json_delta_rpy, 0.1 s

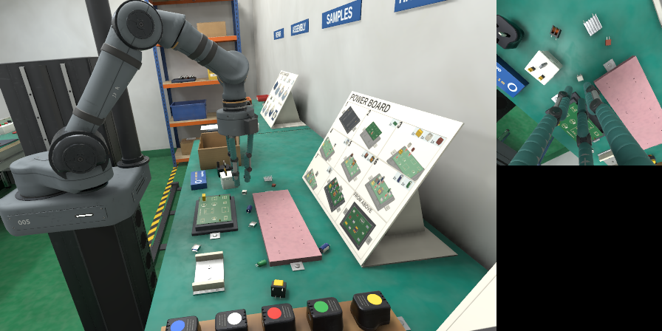R 0 471 57, 0 -2 -100, -10 99 -2, 28. Base. Camera 775 440 396, -93 7 -36, 10 99 -7

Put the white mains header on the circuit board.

{"arm": {"position": {"x": -0.4, "y": 1.0, "z": -6.1}, "rotation": {"roll": 0.3, "pitch": 0.0, "yaw": 0.7}}}
